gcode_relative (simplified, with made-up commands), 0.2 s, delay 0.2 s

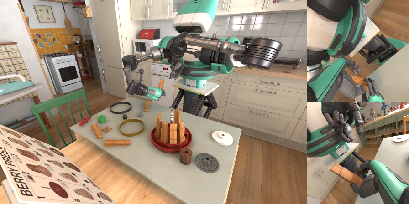R 272 -87 221, -75 -44 -50, -45 89 -9, 23, tips 15 28 124, 23 66 125, 6 66 125, -10 43 56, -22 42 51. L 244 3 340, 32 -30 -90, 94 24 26, 40, tips 15 -20 124, 24 -74 125, 7 -74 125, -10 -40 66, -22 -39 60. Base. Camera 902 507 595, -62 -64 -45, -71 71 -3

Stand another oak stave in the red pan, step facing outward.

T1 G91 G1 X6.7 Y17.1 Z6.2 A-6.0 B2.2 C-7.1 S7.5
T2 G91 G1 X0.0 Y0.0 Z0.0 A0.0 B0.0 C0.0 S39.7
